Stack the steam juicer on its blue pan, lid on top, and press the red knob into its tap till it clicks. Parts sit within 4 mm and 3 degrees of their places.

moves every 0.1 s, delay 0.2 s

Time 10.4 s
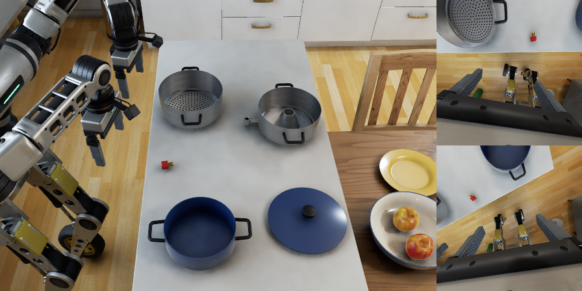C547 R431701434500600500478500402110e392659374 L434711504500600500479500402110e405647569

hold
B501500497
B503500489
B506500477
B510500466
R500500499 L501500499 B513499456
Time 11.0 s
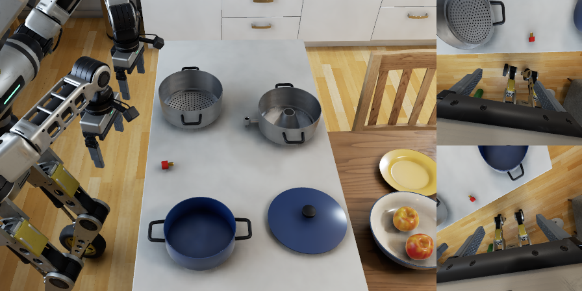C547 R430701432500600500476500403110e391659373 L435711502500600500476500403110e406647568

B515499448
B517499440
R500500499 L500500499 B518499433
L500500499 B520499428
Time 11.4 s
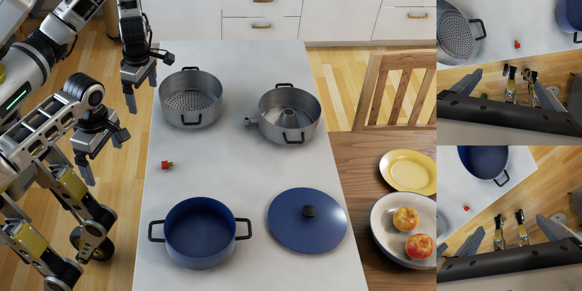C547 R429701417500600500462500407110e383659366 L444711485500600500463500407110e423647557

B521499425
B521498424
B521498424
R499500500 B521499426
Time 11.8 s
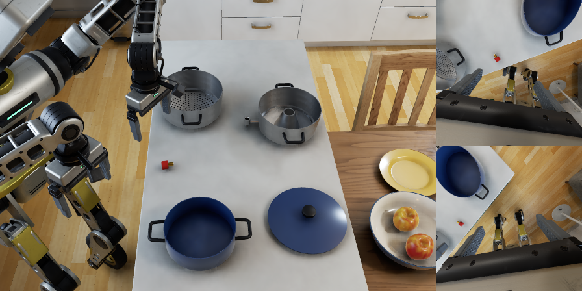C547 R423701395500600500442500418110e366659355 L453711458500600500443500418110e448647533

B520499429
B518499434
B516499441
B514499449
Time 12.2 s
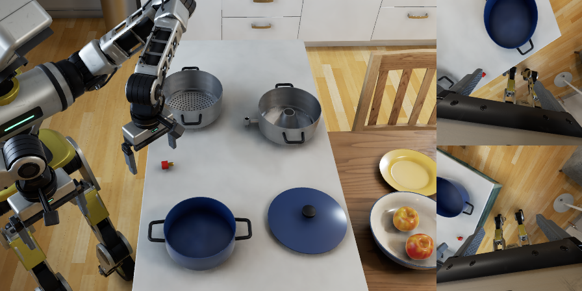C547 R412701374500600500425500433110e347659349 L455711429500600500426500433110e468647503

B512499458
L500500501 B509500468
B506500479
R501500501 B503500490
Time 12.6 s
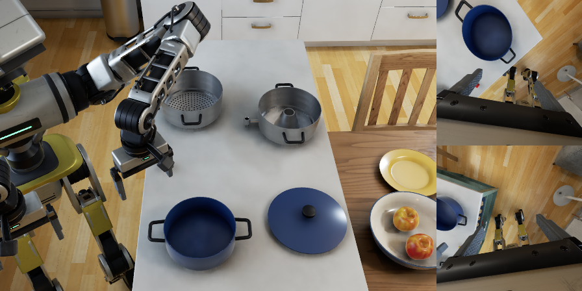C547 R402701363500600500416500445110e333659347 L453711411500600500417500445110e477647480

R501500501 L501500501
hold
hold
hold
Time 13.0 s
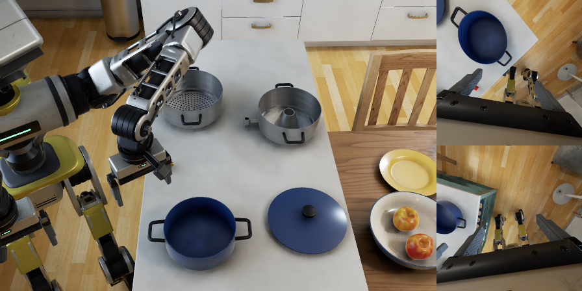C547 R400701361500600500415500448110e330659347 L452711407500600500415500447110e479647474

L508502505501503500497
L517504511502506500490
L527506516503509500500
L535508520504512499492
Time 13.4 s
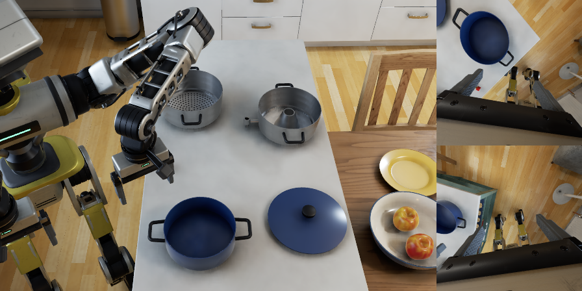C547 R400701361500600500415500448110e330659347 L455712409500600501413501450100e479648475

L539509524505514499500
L542510526506515499492
L543510527506515499500e507525522
L543510528506515499492
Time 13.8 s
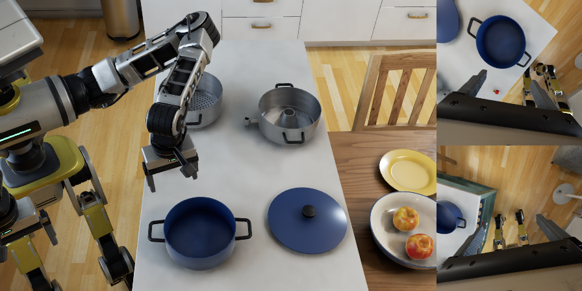C547 R400701361500600500415500448110e330659347 L473716420502600508405504470084e484658486

L543510528506515499500
L542510529506515499492
L542509529505515498500
L542509530505516498492
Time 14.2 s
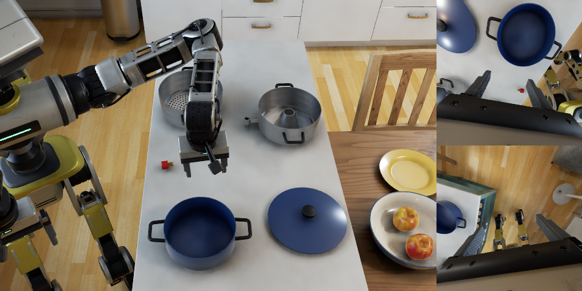C547 R400701361500600500415500448110e330659347 L490720431504599515401506490068e485666494

L542509531506516499500
L541509531506515499492
L541509532506515498500
L540509533506515498492
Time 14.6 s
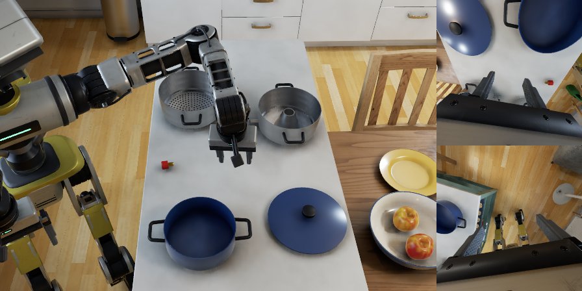C547 R400701361500600500415500448110e330659347 L508724444510597521401507515052e485676501

L539509533506515499500
L539509534506516499496
L539508535506516498500
L537508536506515498500
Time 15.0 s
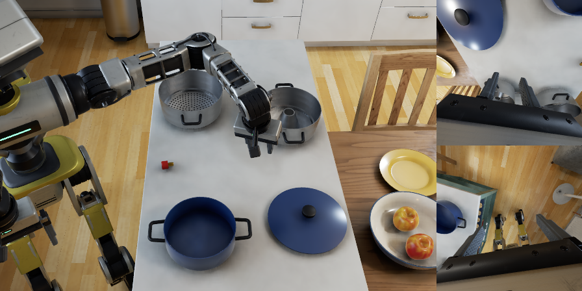C547 R400701361500600500415500448110e330659347 L526729459516595526407505538040e483685507

L536508537505515498500
L536508537505515499500e495514507
L536507537506516499500e496508505
L536507538506516498500e496507505
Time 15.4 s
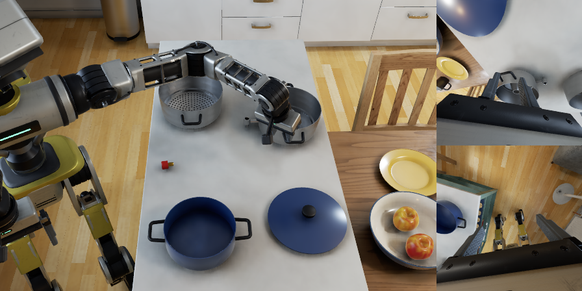C547 R400701361500600500415500448110e330659347 L542733475523593528419503558040e481695511

L536508538505515498500
L535509537506515498500
L533511533506515498500
L529514529505513498500
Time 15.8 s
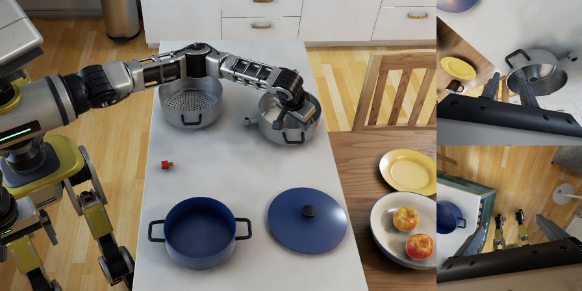C547 R400701361500600500415500448110e330659347 L557737491531591529435497576040e480697513

L520516520503508498500
L511515510501504499500
L506508504
hold
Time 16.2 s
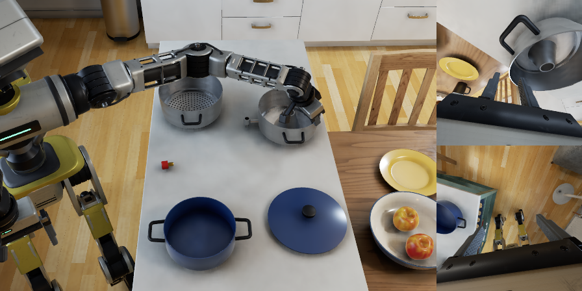C547 R400701361500600500415500448110e330659347 L568744502536588529448493585040e480696512

L500500500500500499500
hold
hold
L500509500
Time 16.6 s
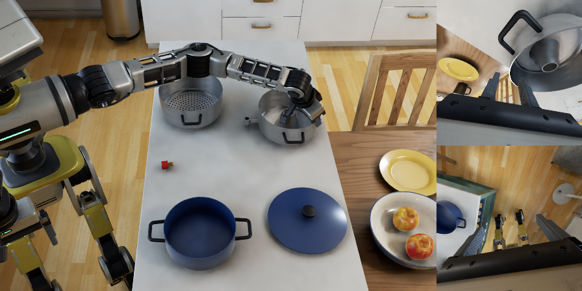C547 R400701361500600500415500448110e330659347 L568745503537588529448494585040e480697512

L500520500500500500488
L500527501
L499528501
L499525501e503491497
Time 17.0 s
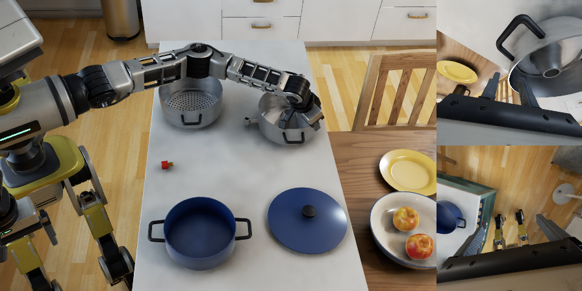C547 R400701361500600500415500448110e330659347 L568751503537588529448493585040e480697512

L500519500e503489494
L500510500e503494496
L500503500
hold
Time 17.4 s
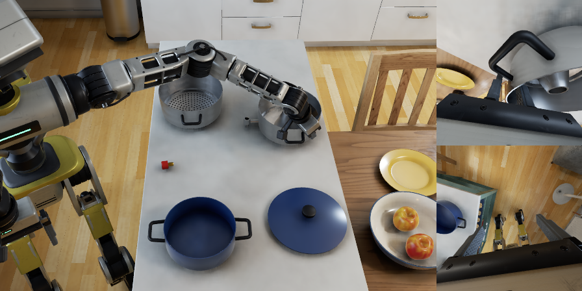C547 R400701361500600500415500448110e330659347 L568761503537588530448493585028e482694510

L500500500500500500472
hold
hold
hold
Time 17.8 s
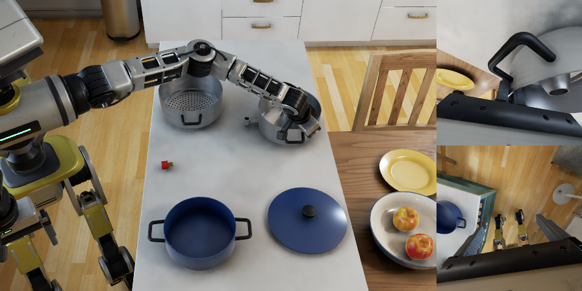C547 R400701361500600500415500448110e330659347 L568761503537588529448493585006e482693510

L500498500
L498493499
L497485499
L496476499
L495469499
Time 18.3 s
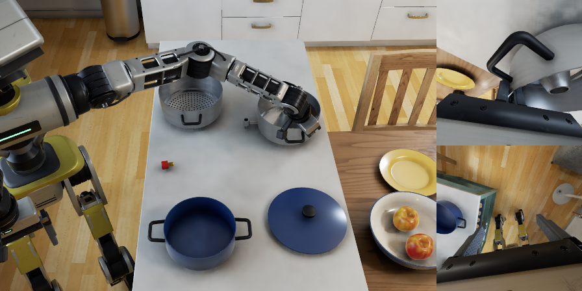C547 R400701361500600500415500448110e330659347 L567759503537588529448494585006e480697512

L494465499
L494467500
L495474500
L496481499
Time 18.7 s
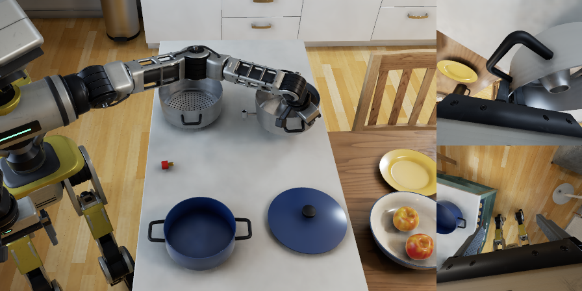C547 R400701361500600500415500448110e330659347 L565745503538588529448495585005e478701515

L498489499
hold
hold
L499499500502500501500
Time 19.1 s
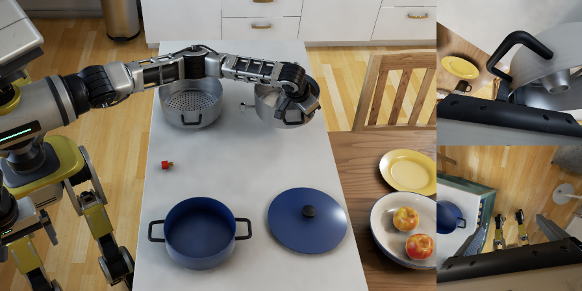C547 R400701361500600500415500448110e330659347 L564740503538588528448495585005e478701515

hold
L498498499
L495497495502497502500
L491497491502494502500
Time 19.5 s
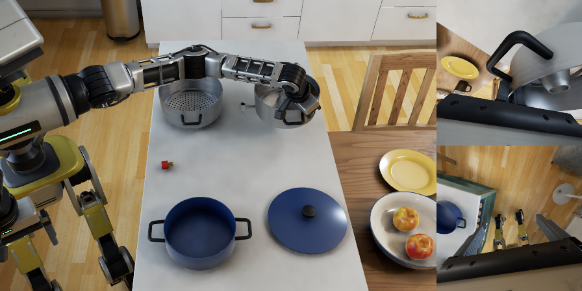C547 R400701361500600500415500448110e330659347 L564740503538588529448494585005e478701515

L487495485501491501500
L483495480501488501500
L479494476501486501500
L477494473501484501500
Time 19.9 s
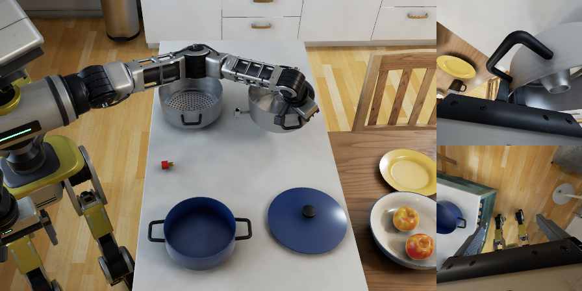C547 R400701361500600500415500448110e330659347 L559739496532588534436493577005e479698514

L476495472501483502500
L475495472501483502500
L474496472501483502500
L475497471501483502500
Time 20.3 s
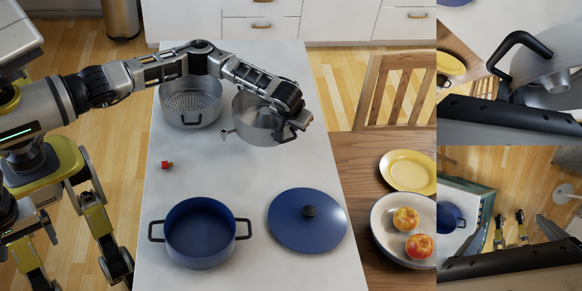C547 R400701361500600500415500448110e330659347 L550737486523588541420493560005e482693510

L475497471501483502500
L475497471500484502500e506483481
L474498470500484502500e505487481
L474498470500483502500e505484478
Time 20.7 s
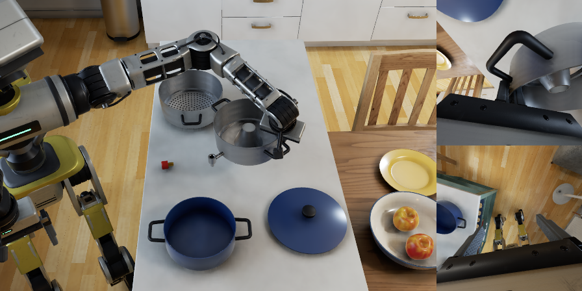C547 R400701361500600500415500448110e330659347 L539736473511588546407493537005e485681503

L475498469500483503500e504481475
L475498469500483503500e502479474
L475498469500483502500e500479475
L475498470500483502500e499482476
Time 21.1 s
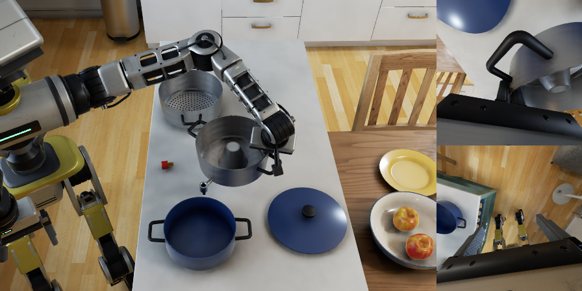C547 R400701361500600500415500448110e330659347 L528736460498588547401492511005e488675493

L475499469499483503500e499485475
L475499469499482503500e499489477
L475499468500482502500e499495480
L475500468499483502500e499497482
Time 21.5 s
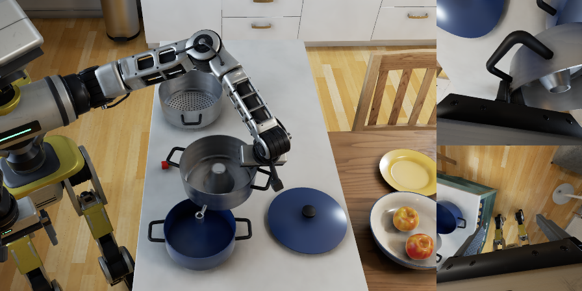C547 R400701361500600500415500448110e330659347 L517736447485588545402491484005e488667481

L477502471499485502500e499498485
L480503474499486502500e499499487
L484505478499489502500e499501489
L488506483499493502500e499502493
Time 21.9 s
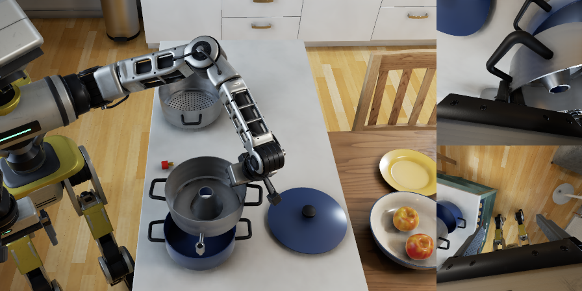C547 R400701361500600500415500448110e330659347 L507737434474588540409492460005e488665473

L492509490499497502500e500504496
L496511495e500504498
L499511498e500503498
L500510499
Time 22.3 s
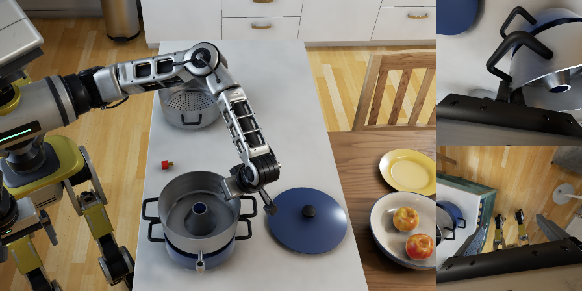C547 R400701361500600500415500448110e330659347 L502741428470588537413491451005e488666468

L500509500
L499509500498500502500
hold
L500501500
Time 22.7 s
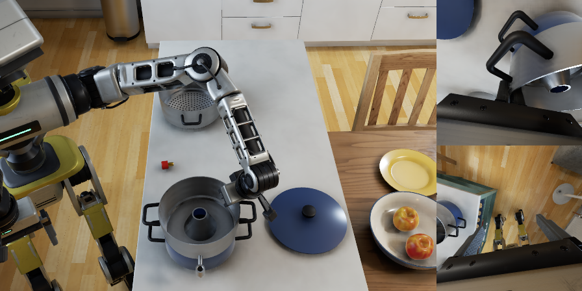C547 R400701361500600500415500448110e330659347 L502746428470588537413491451005e488668466

hold
hold
L499502501499500500529
hold
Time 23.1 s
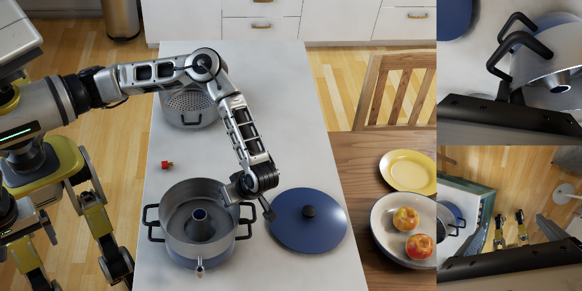C547 R400701361500600500415500448110e330659347 L502747428469588536413490451005e488669466

hold
hold
L500498499
L500489500
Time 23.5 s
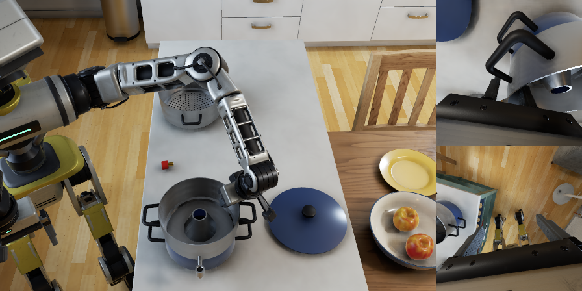C547 R400701361500600500415500448110e330659347 L502747428470588535413490452034e489669467

L500479501
L500469508
L499464518
L498471533501502500500
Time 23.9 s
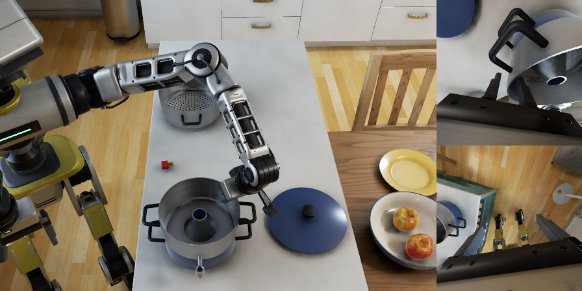C547 R400701361500600500415500448110e330659347 L502741428470589535413489452034e488667468

L498482546501503500500
L498493550501503500500
L498501549501503499503e493518549
L498503538501503500500e493517536
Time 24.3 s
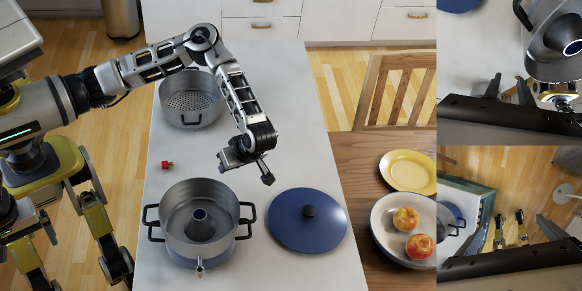C547 R400701361500600500415500448110e330659347 L501730444471589536412490454034e487664485

L498502523501502500500
L499502517
L500502516501501500500
L500501516e497517513
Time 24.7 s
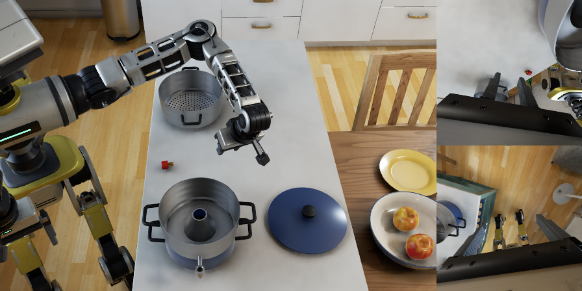C547 R400701361500600500415500448110e330659347 L501731460473589537410491457037e484675504

L499501514501501500500e496509511
L499501514501502500500e494500511
L499502521501502500500e488474512
L498502533500502500500e480451513
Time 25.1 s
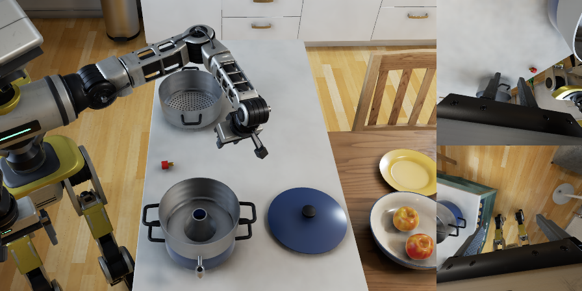C547 R400701361500600500415500448110e330659347 L500731465473588538410491458037e483680508

L498502542500503499500
L498503548500503499500
L497504552501503500503
L497504554501503500500
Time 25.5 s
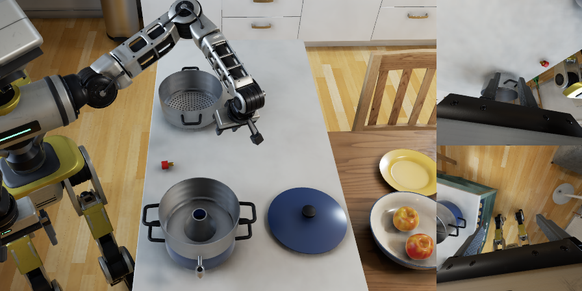C547 R400701361500600500415500448110e330659347 L500733483476589540408492463037e471660516

L497503554501504500500
L498503553501504499500
L498504553501503499500
L497504554501503500500
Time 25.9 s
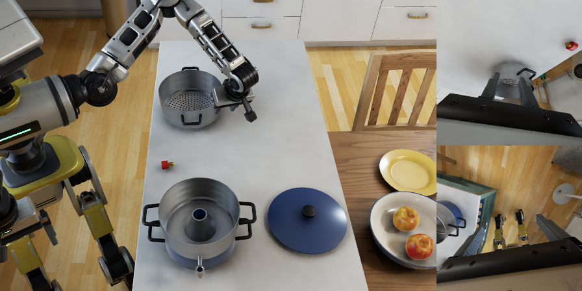C547 R400701361500600500415500448110e330659347 L499734505478588541406492467040e462653521

L498503554501504499500
L498503553500504499500
L498505552501504499500
L498508550501503499500
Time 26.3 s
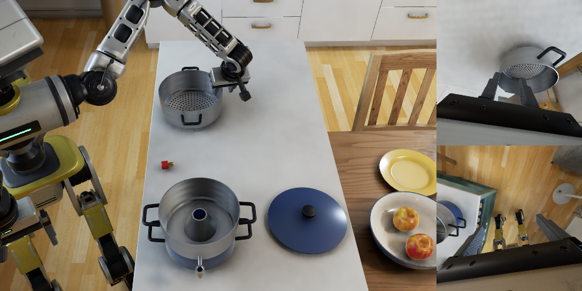C547 R400701361500600500415500448110e330659347 L498736529482588543404494472040e452649526

L498511544501503500500
L499514531
L500516516
L500510506
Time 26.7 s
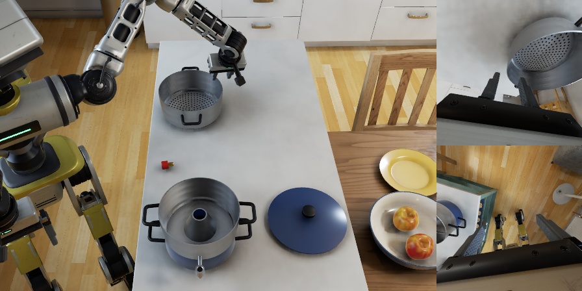C547 R400701361500600500415500448110e330659347 L497740549484588544403494477040e447650530

L500503501
L500500500500501499500
hold
L500500500500500500500
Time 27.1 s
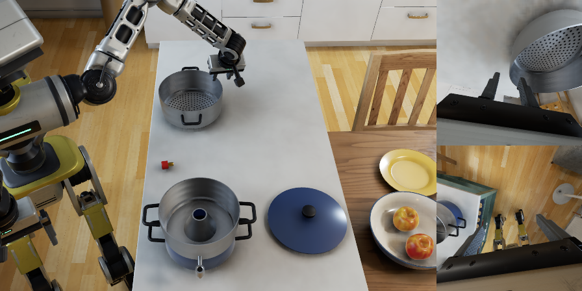C547 R400701361500600500415500448110e330659347 L497744552485588545403495477040e448652531

L500502499
L500510499
L499519500500500500488
L499526500
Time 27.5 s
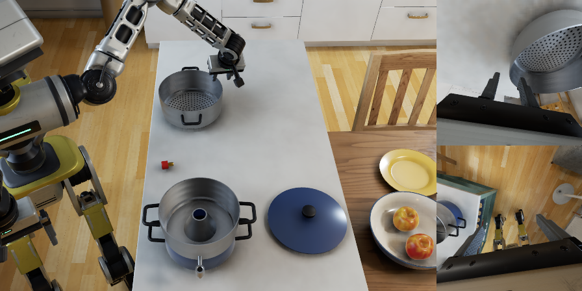C547 R400701361500600500415500448110e330659347 L497745552485588545403495477040e448652531

L499529499
L499525500
L499519500
L499510500
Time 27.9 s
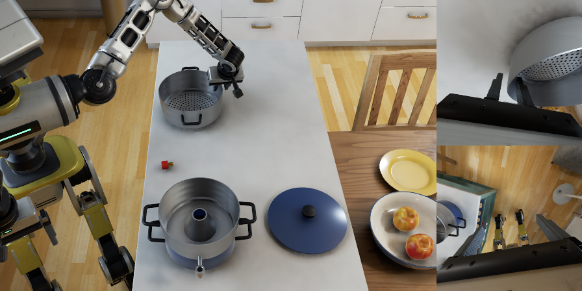C547 R400701361500600500415500448110e330659347 L496756552485588545403494477028e453657531

hold
L500500500
L500500500500500500472
hold
hold
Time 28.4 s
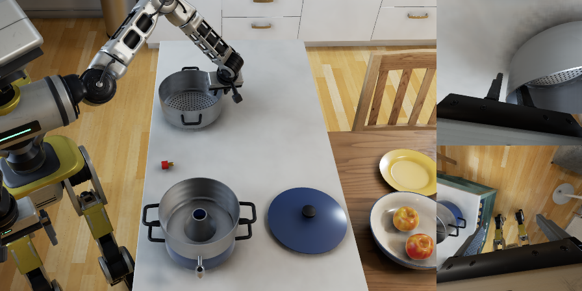C547 R400701361500600500415500448110e330659347 L496760552485588545403495477028e455659530

hold
L500498499
L500491499
L500481500
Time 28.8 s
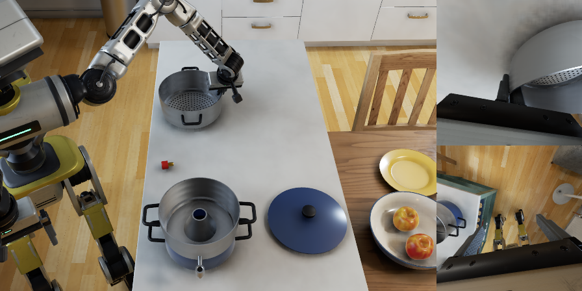C547 R400701361500600500415500448110e330659347 L496760552485588545403494478005e455659530

L500469501
L499460500
L499458499
L500460500
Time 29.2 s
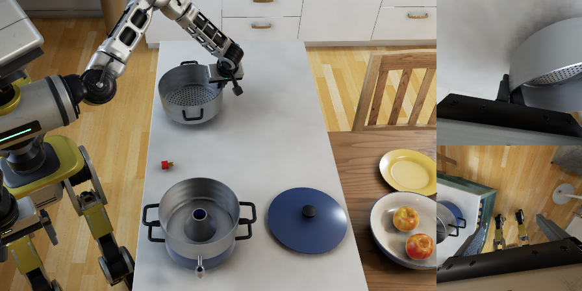C547 R400701361500600500415500448110e330659347 L496748552486588545403496477005e449653531

L500467500
L499476500
L499487500
hold
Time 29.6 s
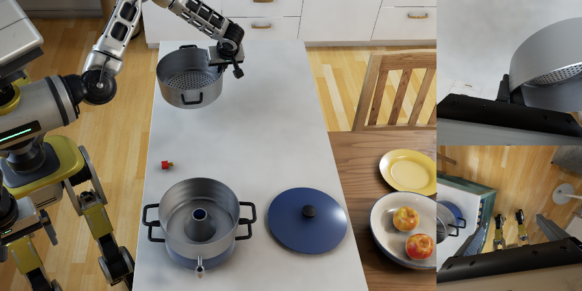C547 R400701361500600500415500448110e330659347 L496733552486588545403496477005e443647530

hold
hold
L500499499499500502500
L499497495499498502500
L497494489500495502500
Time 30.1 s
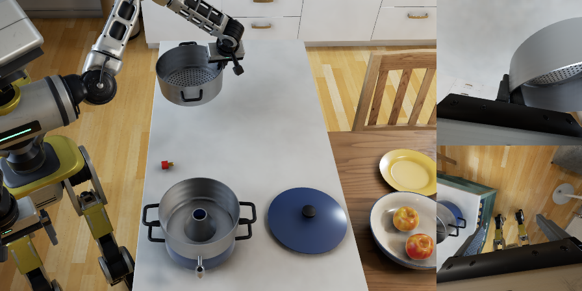C547 R400701361500600500415500448110e330659347 L496733552486588545403496477005e442647530

L495489480500492502500
L494485472499489502500
L492483465499486501500
L491482459500483501500
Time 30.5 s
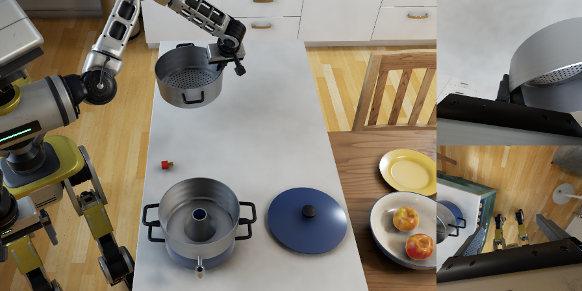C547 R400701361500600500415500448110e330659347 L495730547482588543405495470005e443645528

L490482455500482502500
L490484453499482502500
L490487452499482501500e505503500
L491488452499482501500e506505502
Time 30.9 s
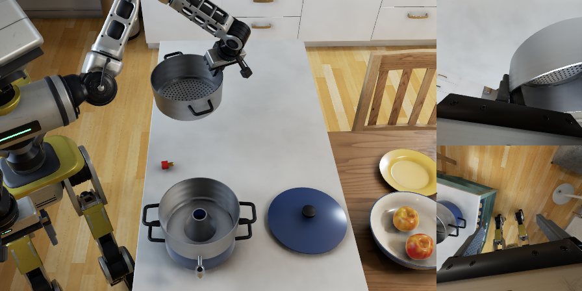C547 R400701361500600500415500448110e330659347 L492723530471588537415494447005e445642524

L491490452498482501500
L491492451498482501500
L490494450498482501500e511503495
L491495450498482501500e512508499
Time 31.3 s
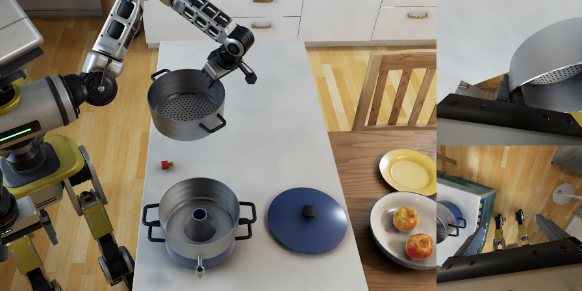C547 R400701361500600500415500448110e330659347 L487718508462589527433494426005e448642522

L491496450498481501500e513506496
L491497449498481501500e515508497
L492498449498482501500e516512499
L492499449498482501500e516509495
